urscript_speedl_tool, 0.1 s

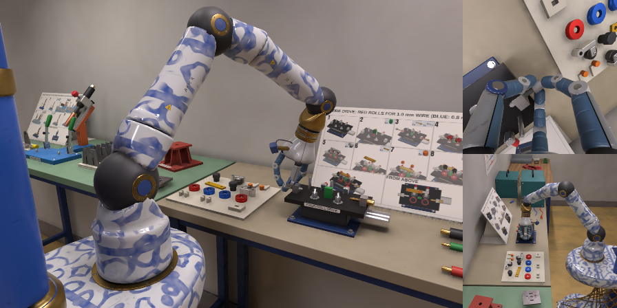R 146 322 851, -30 94 18, 7 -17 98, 11, tips 0 -15 146, 10 5 144, -13 7 145. Base. Camera 389, 0 26 97, 100 2 0

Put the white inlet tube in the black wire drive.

speedl(in_tool([-0.024, -0.015, -0.010, 0.00, 0.00, 0.00]), a=5)
rq_move(255)
set_thumb([0.000, 0.012, -0.002])
set_index([0.000, 0.000, 0.000])
set_middle([0.004, -0.014, -0.009])
set_base([0.000, 0.000, 0.00])
